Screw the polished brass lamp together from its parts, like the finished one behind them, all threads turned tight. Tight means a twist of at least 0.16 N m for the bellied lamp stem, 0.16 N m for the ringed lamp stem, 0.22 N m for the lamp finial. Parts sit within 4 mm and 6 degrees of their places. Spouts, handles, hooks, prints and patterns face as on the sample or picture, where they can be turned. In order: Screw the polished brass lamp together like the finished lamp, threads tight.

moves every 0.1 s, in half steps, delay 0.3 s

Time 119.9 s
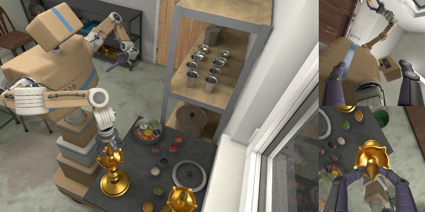C545 R461701374500600500406500466027t500478645i500521646e407622368 L444680515458479412553415495126t500575646i500426647e431656610

R497498499500616500500e505502503
R496498499500618500500e503500503
R496498501500618500500e503500503
R498500501500616500500e503502503
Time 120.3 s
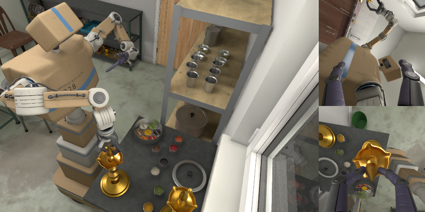C545 R461701374500600500412500548027t500478645i500521646e407622368 L444680515458479412553415495126t500575646i500426647e431656610

R497500499500616500500
R497498499500616500500e503500503
R497498499500616500500e502496506
R497500499500616500500e501498504
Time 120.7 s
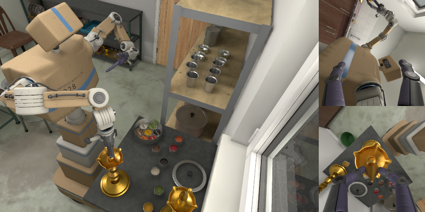C545 R461701374500600500468500595027t500478645i500521646e407621368 L444680515458479412553415495126t500575646i500426647e431656610

R497500499500614500500e503502501
R497498499500618500500
R497500499500616500500e503502501
R496500499500618500500e501498504
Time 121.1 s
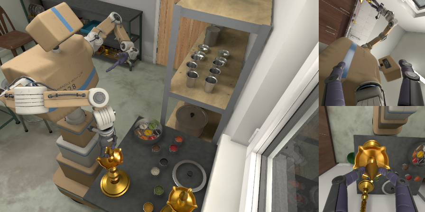C545 R461701374500600500558500582027t500478645i500521646e407621368 L444680515458479412553415495126t500575646i500426647e431656610

R496498499500616500500e501500504
R497500499500610500500e503502501
R497500499500594500500
R496500499500568500500e503502501
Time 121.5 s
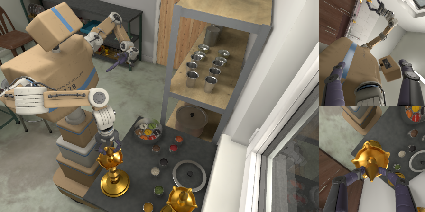C545 R461701374500600500599500511027t500478645i500521646e407622368 L444680515458479412553416495126t500575646i500426647e431656610

R496498499500540500500
hold
hold
hold
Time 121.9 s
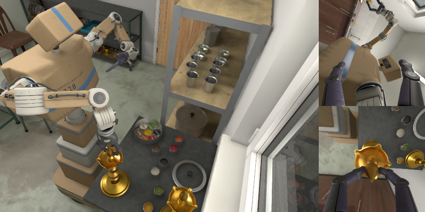C545 R461701374500600500592500461027t500478645i500521646e407622368 L444680515458479412553416495126t500575646i500426647e431656610

R497498499500498500500t500512496i500482494
R497498499500494500500t500499500i500499500
R496500499500480500500t500498500i500502500
R496500499500464500500t500498500i500503500
R496500499502440499500
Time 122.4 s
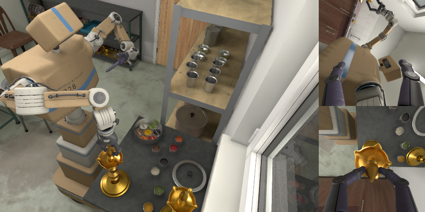C545 R461701374500600500592500460028t500478645i500522646e407622368 L444680515458479412553415495126t500575646i500426647e431656610

R497498499502418499500t500499500
R497498497500400500500
R497496499499390498500
R496498499500386500500e501498504
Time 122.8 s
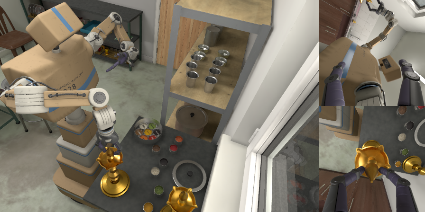C545 R461702374500600500600500493033t500475646i500525646e407620369 L444680515458479412553415495126t500575646i500426647e431656610

R496498499500386500500
R497498499500384500500e505502503
R497498499500384500500i500501500e504504501
R497498499500384500500
